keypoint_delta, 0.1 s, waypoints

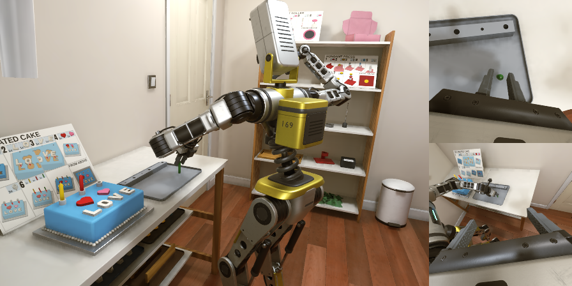R 285 41 1496, -77 62 -15, -15 5 99, 110. L -154 466 1354, -37 87 34, 69 1 73, 30. Base. Camera 527, 1 26 97, 100 -4 0

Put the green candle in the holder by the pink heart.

R500500500 L500509500499499500500500500 B500500500
